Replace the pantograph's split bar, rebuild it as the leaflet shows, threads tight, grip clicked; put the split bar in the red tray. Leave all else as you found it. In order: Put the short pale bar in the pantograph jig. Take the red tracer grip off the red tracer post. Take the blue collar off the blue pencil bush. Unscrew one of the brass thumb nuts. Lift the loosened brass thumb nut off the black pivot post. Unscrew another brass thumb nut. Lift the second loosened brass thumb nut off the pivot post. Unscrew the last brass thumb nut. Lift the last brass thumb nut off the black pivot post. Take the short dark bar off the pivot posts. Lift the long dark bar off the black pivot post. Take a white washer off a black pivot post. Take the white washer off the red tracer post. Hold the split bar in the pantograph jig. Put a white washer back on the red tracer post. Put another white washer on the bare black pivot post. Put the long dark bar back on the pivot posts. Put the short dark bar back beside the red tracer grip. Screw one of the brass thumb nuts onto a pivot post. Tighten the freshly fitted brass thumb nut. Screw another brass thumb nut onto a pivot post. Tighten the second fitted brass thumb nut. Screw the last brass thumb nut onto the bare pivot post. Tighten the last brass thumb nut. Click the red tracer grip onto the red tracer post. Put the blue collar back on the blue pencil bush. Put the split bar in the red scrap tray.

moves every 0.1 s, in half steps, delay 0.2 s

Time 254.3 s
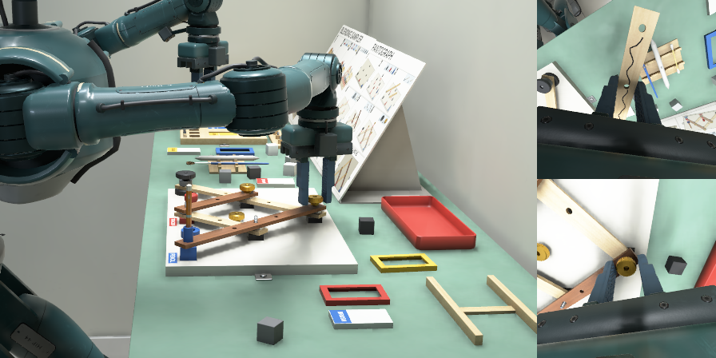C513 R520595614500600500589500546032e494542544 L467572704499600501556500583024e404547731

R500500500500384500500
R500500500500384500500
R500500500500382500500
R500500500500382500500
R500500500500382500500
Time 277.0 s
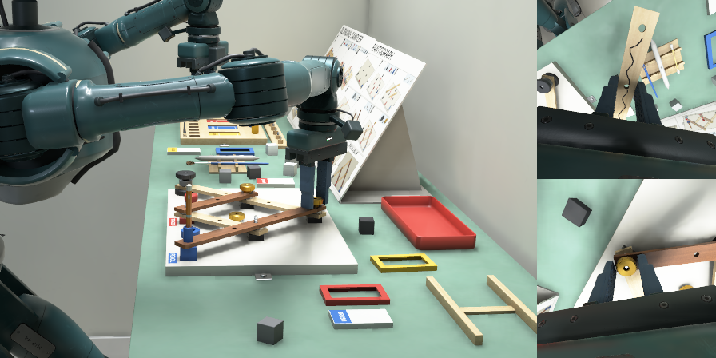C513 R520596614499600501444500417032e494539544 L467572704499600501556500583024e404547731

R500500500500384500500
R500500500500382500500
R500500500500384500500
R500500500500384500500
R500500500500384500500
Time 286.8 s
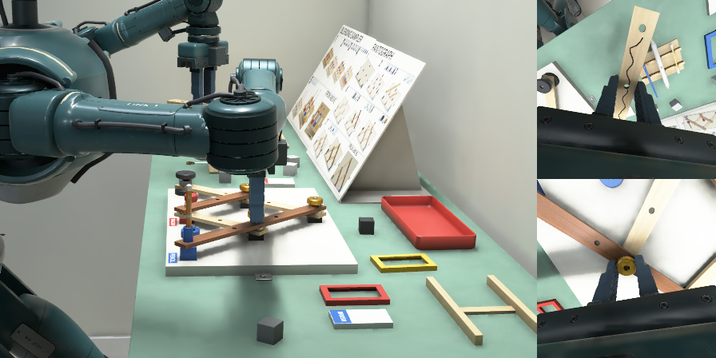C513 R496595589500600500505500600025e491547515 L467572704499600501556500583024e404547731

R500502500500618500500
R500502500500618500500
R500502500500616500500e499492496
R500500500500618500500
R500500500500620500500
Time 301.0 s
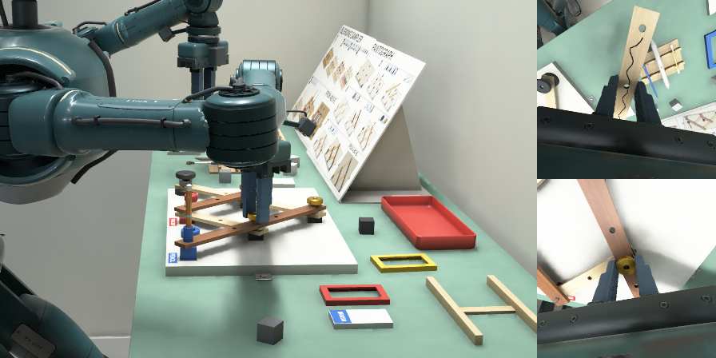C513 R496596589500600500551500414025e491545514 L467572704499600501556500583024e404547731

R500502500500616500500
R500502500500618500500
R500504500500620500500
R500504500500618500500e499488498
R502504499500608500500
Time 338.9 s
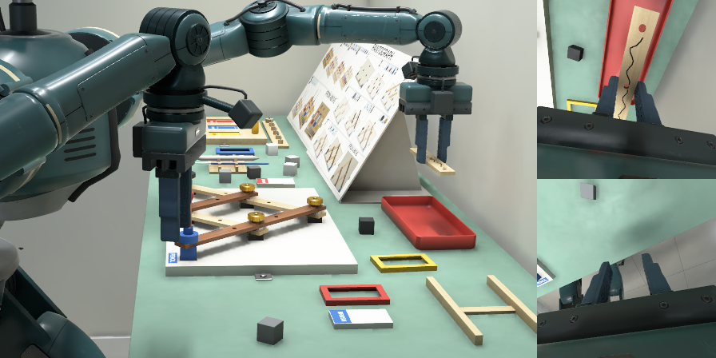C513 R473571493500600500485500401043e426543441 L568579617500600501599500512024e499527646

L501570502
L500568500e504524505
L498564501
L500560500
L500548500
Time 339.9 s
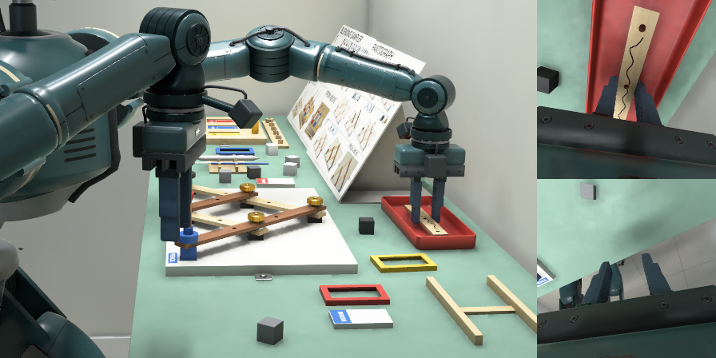C513 R473571494500600500485500401043e426543441 L568606619500600501599500512024e500538649

L500500500
L500504500
L500506500
L500508500
L500508500
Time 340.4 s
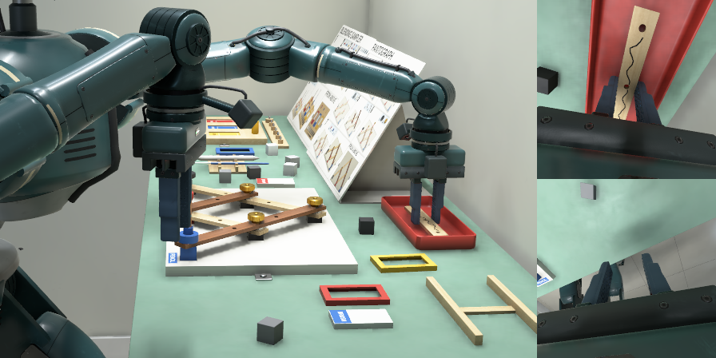C513 R473571494500600500485500401043e426543441 L568606619500600501599500512024e500538649

L500508500
L500508500
L500500500
hold
hold
hold
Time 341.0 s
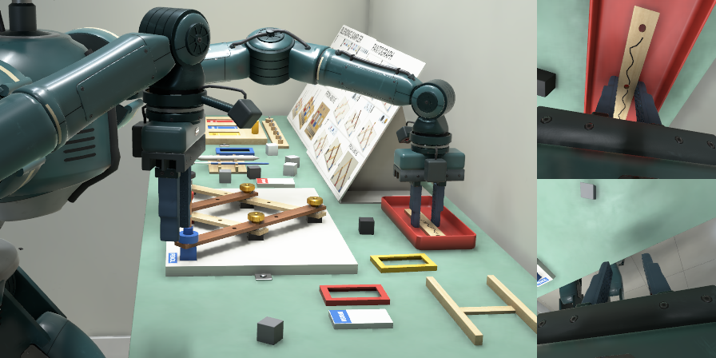C513 R473571494500600500485500401043e426543441 L568607619500600501599500512024e500539649

hold
hold
L500500500500500500516
hold
hold
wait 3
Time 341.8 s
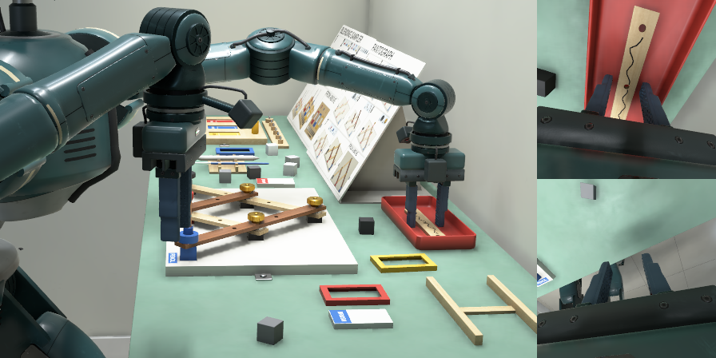C513 R473571494500600500485500401043e426543441 L568607619500600501599500512040e500539649

hold
L498486501
L498468501
L500440500
L499418498
L486406499
L469406498e480444520
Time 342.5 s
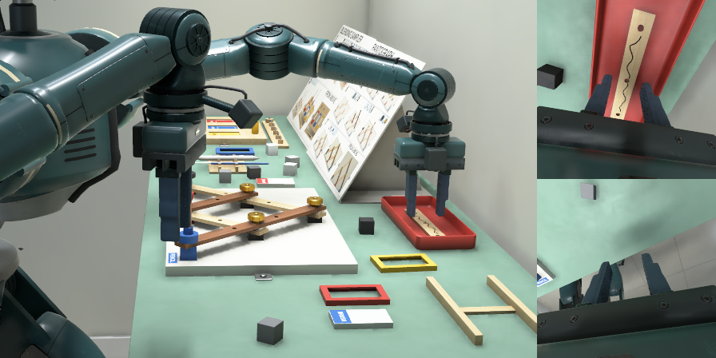C513 R473571494500600500485500401043e426543441 L568600619500600501599500512040e500536650

L451416495e473444533
L441428493e468452540
L448446494
L462466496
L479482497
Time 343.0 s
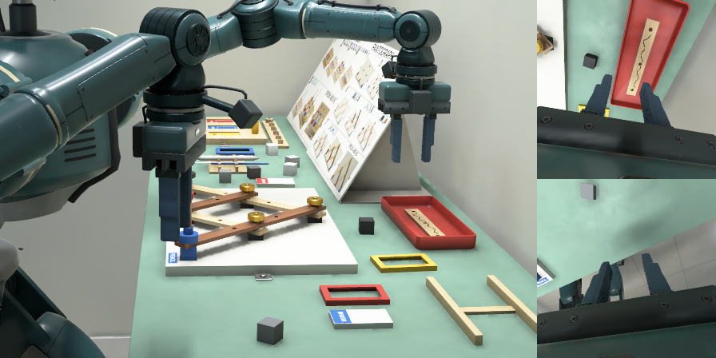C513 R473571494500600500485500401043e426543441 L558577618500600501599499512040e494523657

hold
hold
L500502500
hold
hold
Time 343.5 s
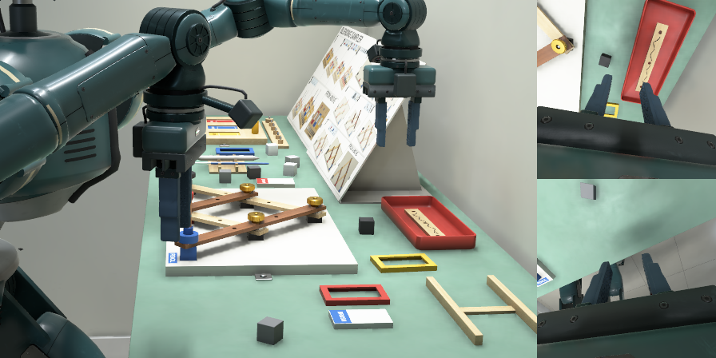C513 R473571494500600500485500401043e426543441 L553572618500600501599500512040e491520660

hold
hold
hold
hold
hold
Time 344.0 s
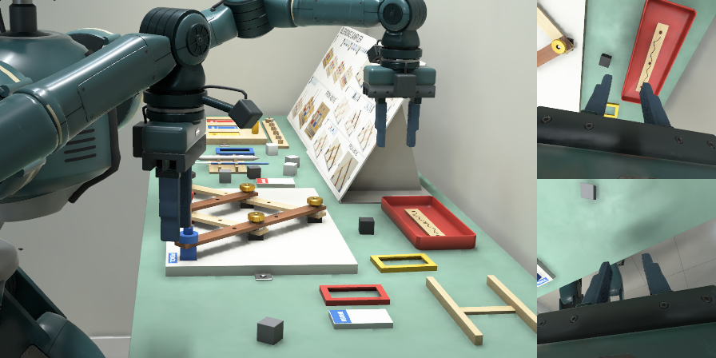C513 R473571494500600500485500401043e426543441 L553572618500600501599500512040e491520660

done
